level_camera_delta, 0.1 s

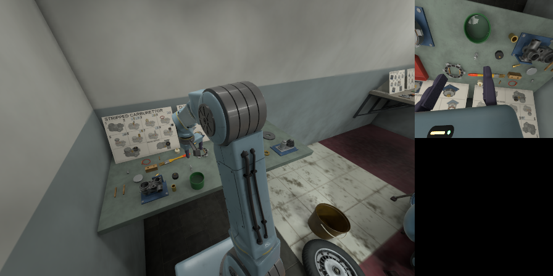R -90 461 483, 0 100 0, -71 0 -70, 72. Camera 1467, 0 60 80, 100 0 0

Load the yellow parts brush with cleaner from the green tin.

R440505498501492501500
